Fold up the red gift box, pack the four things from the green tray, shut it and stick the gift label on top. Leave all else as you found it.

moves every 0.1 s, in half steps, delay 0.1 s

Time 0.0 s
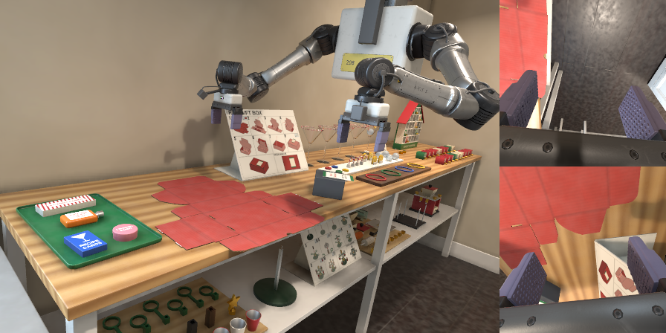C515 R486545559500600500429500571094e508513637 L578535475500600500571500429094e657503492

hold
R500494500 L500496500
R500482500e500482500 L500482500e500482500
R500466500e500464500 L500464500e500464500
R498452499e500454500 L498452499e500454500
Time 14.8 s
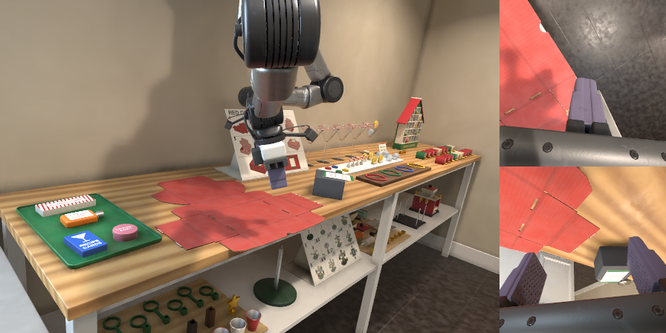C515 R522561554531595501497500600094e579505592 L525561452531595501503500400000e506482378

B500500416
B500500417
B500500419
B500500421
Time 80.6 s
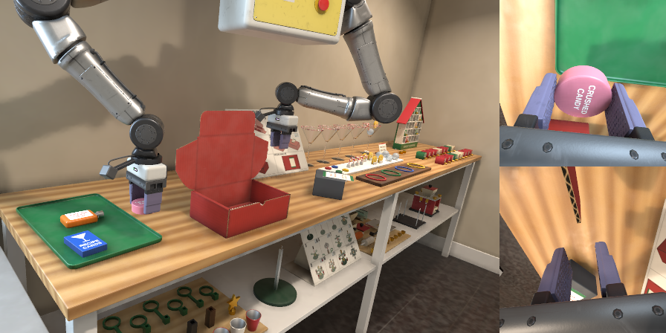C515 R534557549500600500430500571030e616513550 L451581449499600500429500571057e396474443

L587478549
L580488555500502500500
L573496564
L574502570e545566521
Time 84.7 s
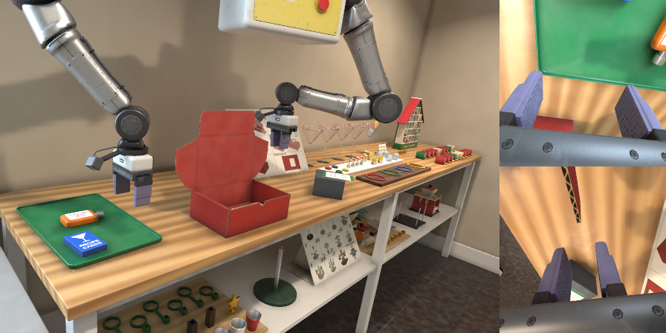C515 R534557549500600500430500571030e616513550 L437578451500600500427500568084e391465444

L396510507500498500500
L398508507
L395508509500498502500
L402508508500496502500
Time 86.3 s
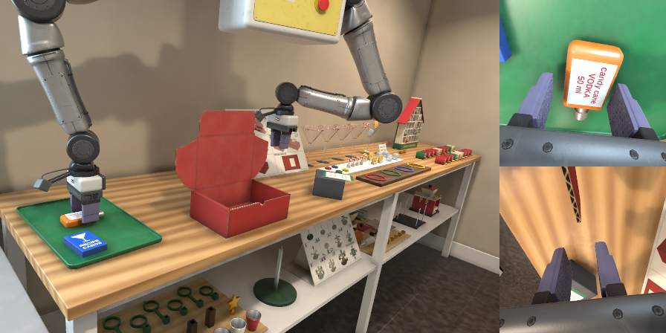C515 R534557549500600500430500571030e616513550 L407598460500600500430500571059e389472453

L500506500
hold
hold
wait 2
L500486500
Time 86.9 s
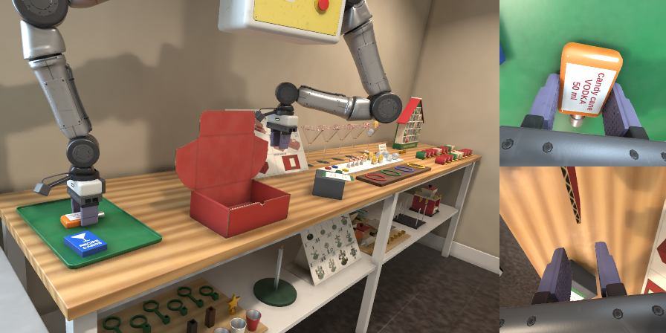C515 R534557549500600500430500571030e616513550 L407600460500600501430500571049e389474453

L502464500
L515438495
L535426492
L564442488
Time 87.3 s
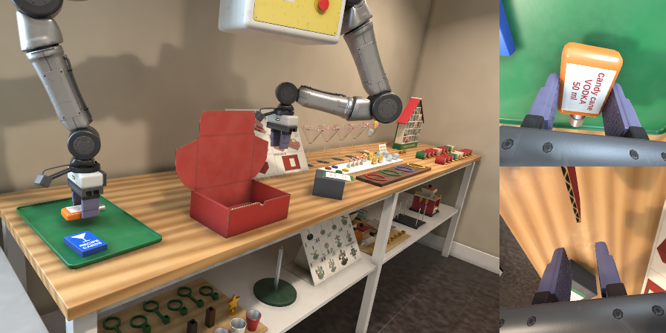C515 R534557549500600500430500571030e616513550 L409593460500600500430500571049e387468451

L588464485
L604476483
L607478480
L609478480
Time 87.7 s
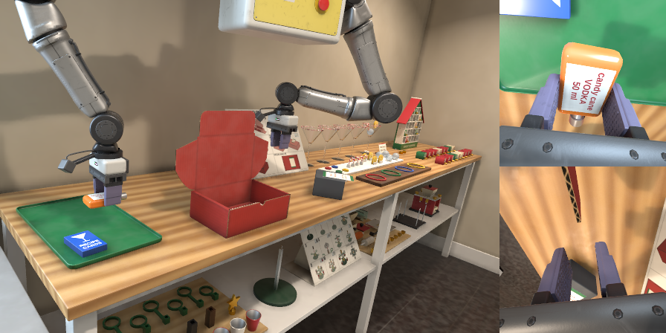C515 R534557549500600500430500571030e616513550 L426583457500600500430500571049e388465447

L611480482e528538486
L607482492
L600484503
L596488518
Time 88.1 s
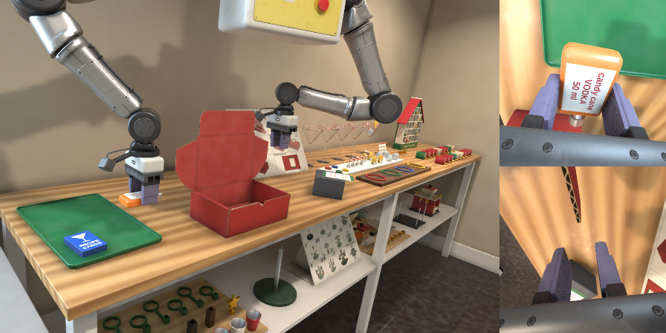C515 R534557549500600500430500571030e616513550 L449579454500600501430499571049e394472444

L593492534
L588496553
L583498566
L579502576
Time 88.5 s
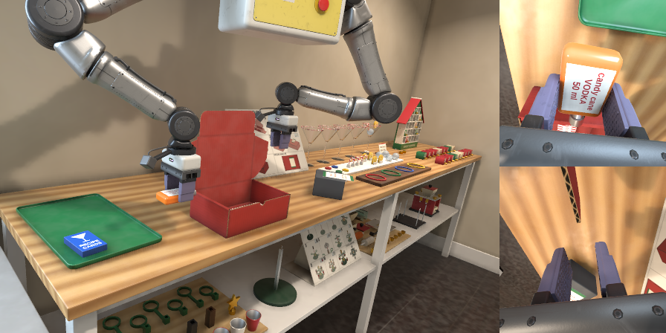C515 R534557549500600500430500571030e616513550 L469576460500600500430500571049e404484442

L580502578e557574530
L580502580
L578502582
L578502580
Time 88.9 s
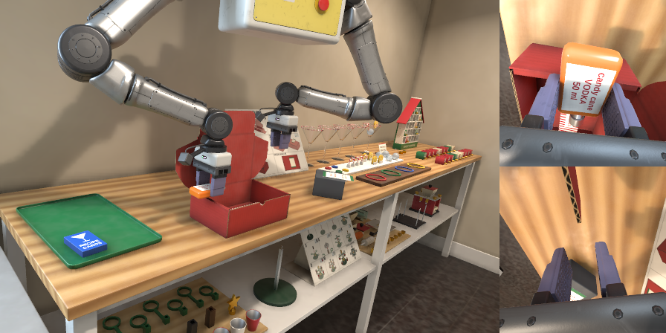C515 R534557549500600500430500571030e616513550 L486577476500600500430500571049e416500448

L580500580
L580500580e579560551
L575504575e575552556
L560522561
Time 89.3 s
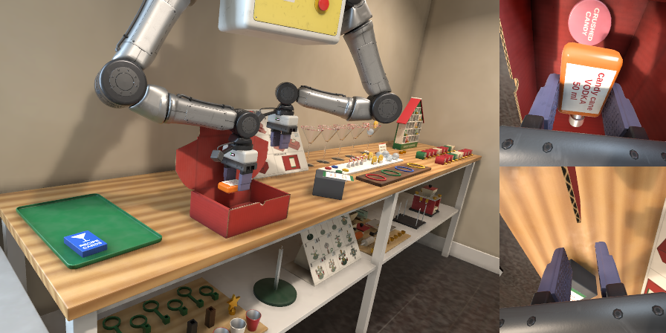C515 R534557549500600500430500571030e616513550 L504577493500600500430500571049e433513456

L543544543
L522570521
L507582506
L498564500
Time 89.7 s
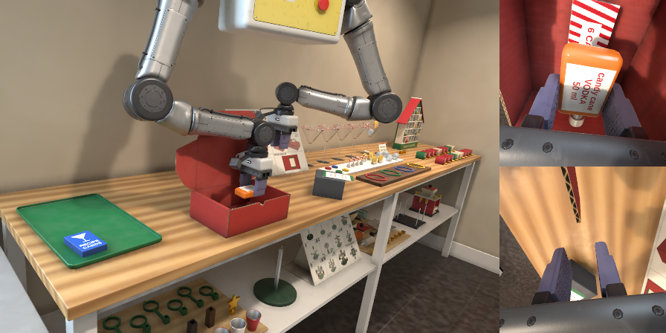C515 R534557549500600500430500571030e616513550 L514586503500600500430500571049e444520465

L498538500500500500514
L498516500
hold
hold
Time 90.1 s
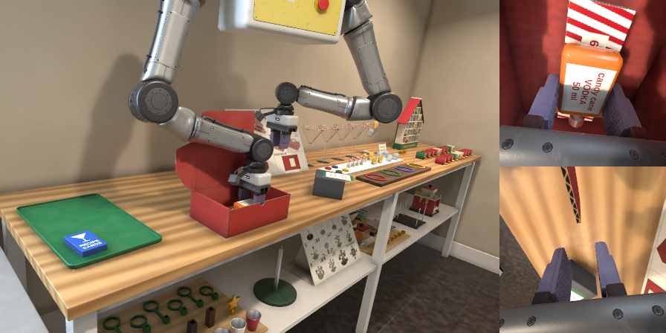C515 R534557549500600500430500571030e616513550 L514596503500600500430500571050e446521467

hold
hold
hold
hold
L500484500
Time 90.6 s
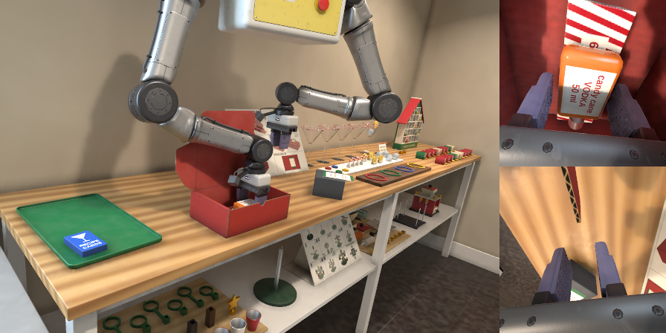C515 R534557549500600500430500571030e616513550 L514596503500600500430500571063e446521467

L500464500
L499436498
L494416492500498500500e478490481
L474430471500486500500e465478463
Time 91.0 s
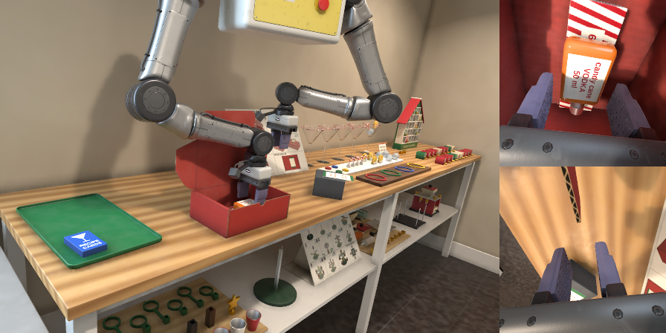C515 R534557549500600500430500571030e616513550 L513588503500600500430500571063e445520465

L452458450500470500500e456464443
L434482429500458500500
L425494423500454500500
L424496421500454500500
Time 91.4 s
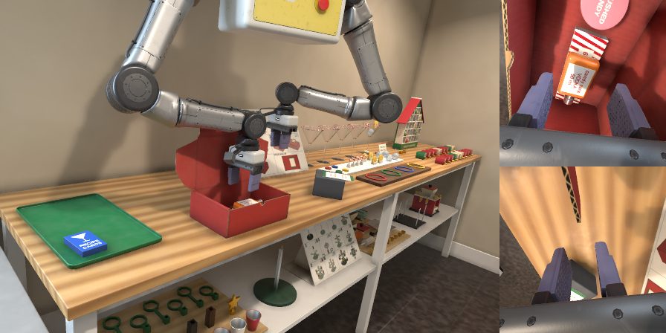C515 R534557549500600500430500571030e616513550 L504578494500600501418500557063e435513454

L424496421500454500500
L424498421500454500500
L424498421500454500500e442428456
L425496423500454500500e445428465
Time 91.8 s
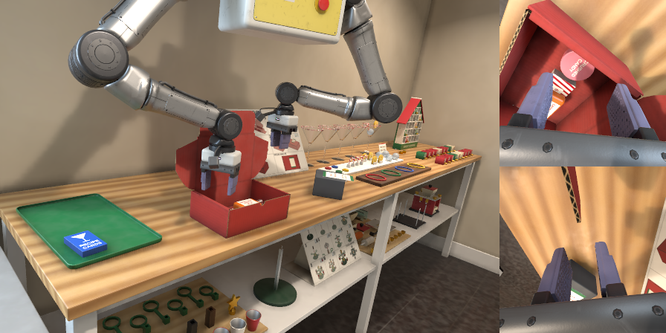C515 R534557549500600500430500571030e616513550 L488577477500600500403500525063e423498439

L423496423500454500500e448424469
L424498421500454500500e454426475
L423500423500454500526e457430482
L422502427500454500500
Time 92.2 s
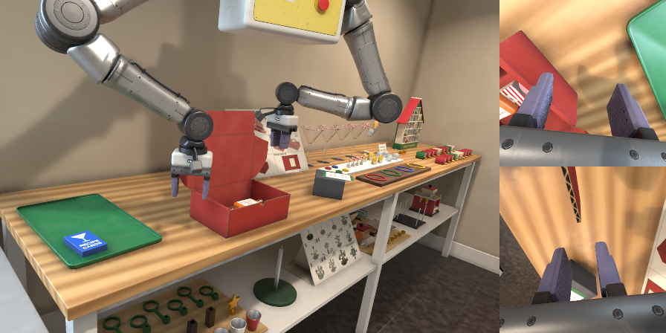C515 R534557549500600500430500571030e616513550 L471577460500600501400500491063e411482433

L418504428500454500500
L416508429498454500500
L415510433498454500500
L414512437500454502500
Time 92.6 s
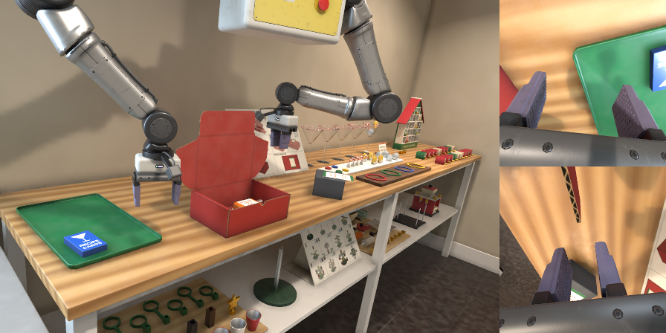C515 R534557549500600500430500571030e616513550 L454577445501600500409501458081e403468431

L414514435500454502500
L414514437500454500500e485470501
L419512442500456500500e484480507
L447508463500472500500e490490506
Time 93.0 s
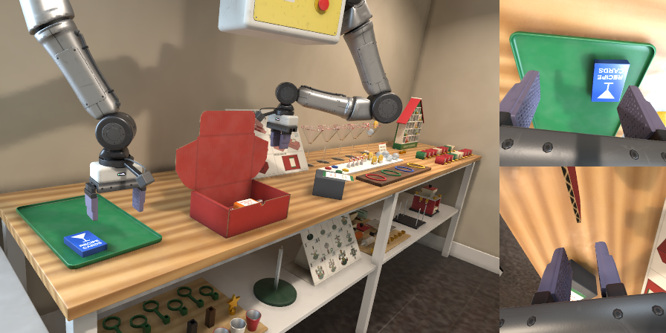C515 R534557549500600500430500571030e616513550 L435580431500600500429500430089e400460430

hold
hold
L502500500
L498504501500500502484
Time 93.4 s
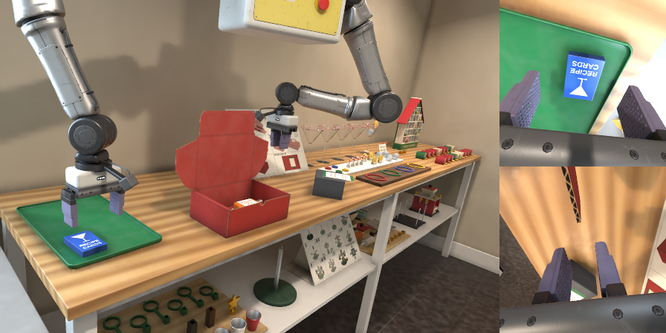C515 R534557549500600500430500571030e616513550 L428581427500600500438500422089e399459431

L485526511
L471552520
L468560523
L476556517
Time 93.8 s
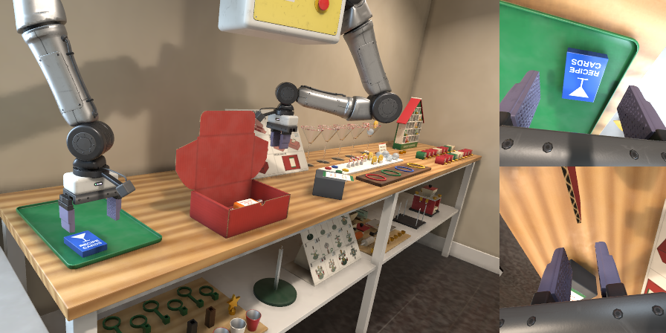C515 R534557549500600500430500571030e616513550 L425587429500600500438500422089e400463431

L486550509
L495542503
L500528500
L500516500500500500465
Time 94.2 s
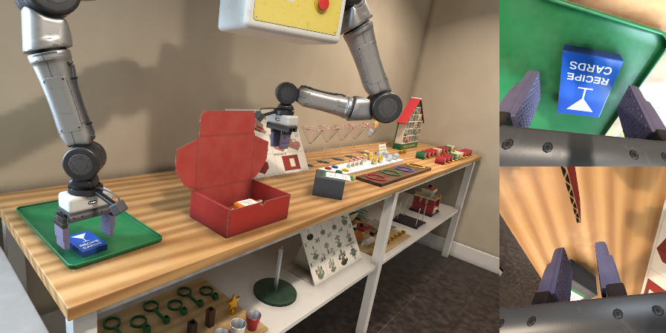C515 R534557549500600500430500571030e616513550 L422598431500600500438500422088e404472432

L500508500
hold
hold
hold
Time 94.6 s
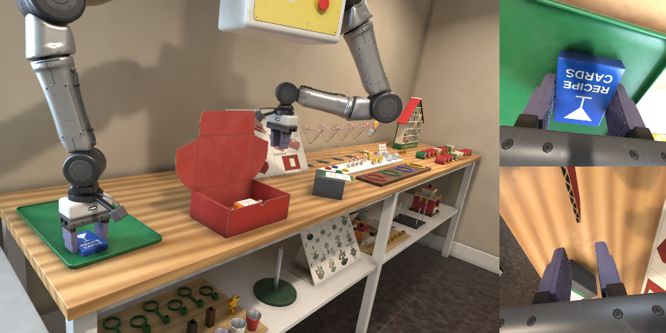C515 R534557549500600500430500571030e616513550 L422600431500600500438500422056e406474432

hold
L500474500
L502448500
L515432507500508500500e457448510
L536430521500520500500e460456515
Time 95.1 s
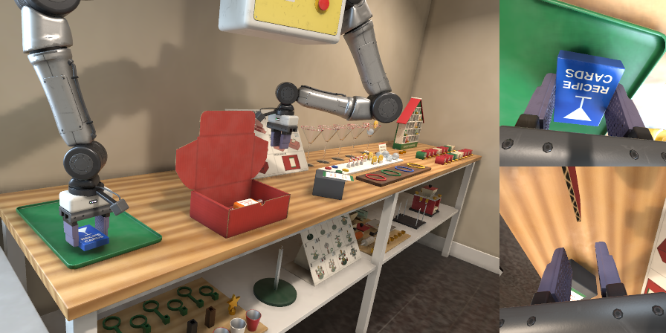C515 R534557549500600500430500571030e616513550 L422595431500600500438500421055e403469432

L562444535500538500500e474476515
L581462539500550500500
L592474548500556500500
L595476551500558500500
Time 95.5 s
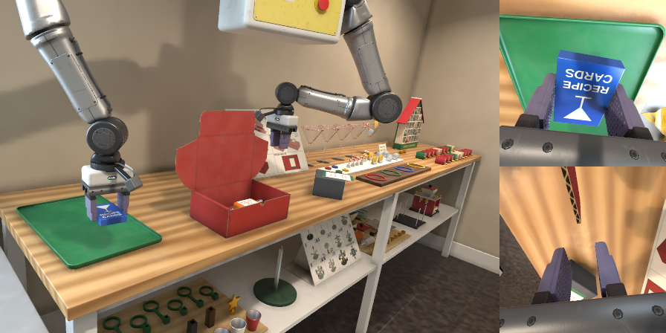C515 R534557549500600500430500571030e616513550 L434583437499600500420500439055e397464435

L593478552500558500500
L592480554500558500500
L591484560500558500500
L588490565500558500500e530562513
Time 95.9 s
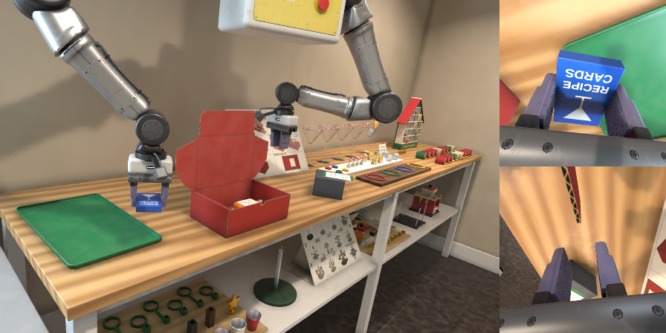C515 R534557549500600500430500571030e616513550 L454578448499600500402499478055e401471435

L582494570500558500500
L579498574500558500500
L579502576498556500500
L579504578500556498500
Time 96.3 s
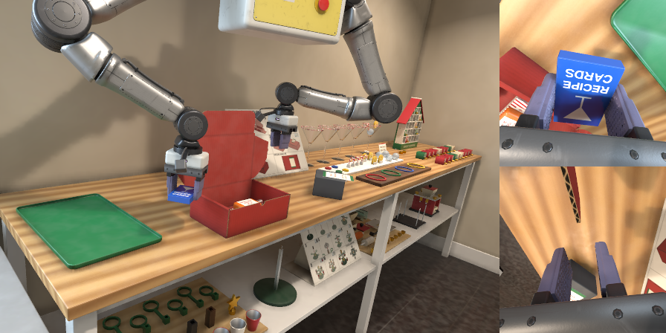C515 R534557549500600500430500571030e616513550 L472576463499600500402499521055e409485438

L578502580500556498500
L573504574500556500500e549576556
L562522561500546500500e544568559
L545544545500534500500e540552550
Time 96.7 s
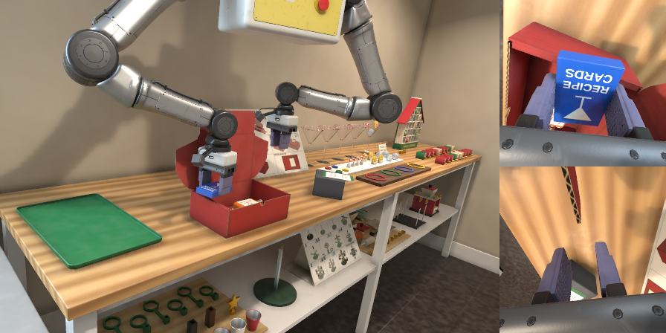C515 R534557549500600500430500571030e616513550 L489577479500600500419500559055e419502448

L524568522500518500500e533536534
L506580508
L498564500
L498536500500500500515
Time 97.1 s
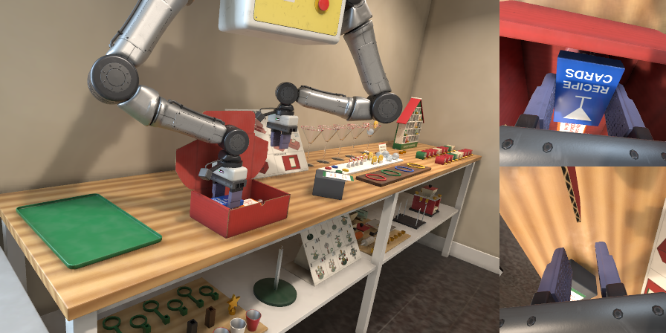C515 R534557549500600500430500571030e616513550 L495590485499600500430499571055e427511456

L500514500
L500504500
hold
hold
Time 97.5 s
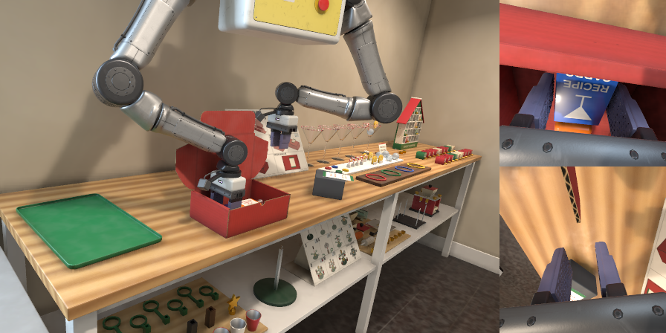C515 R534557549500600500430500571030e616513550 L495595485499600500430499571066e428512457

hold
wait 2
L500486500
L500468500
L499438498
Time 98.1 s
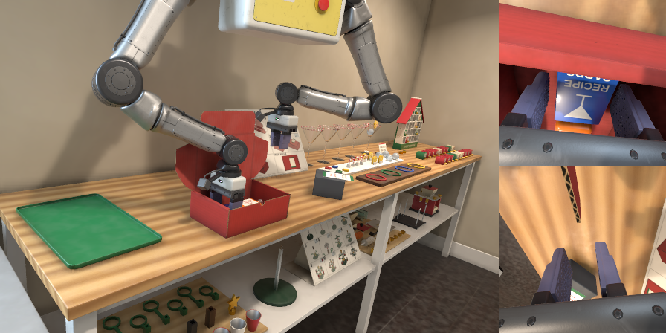C515 R534557549500600500430500571030e616513550 L495594485500600500430499571070e428511456

L494416492500500500460
L475422474
L456442451e445450471
L442456433
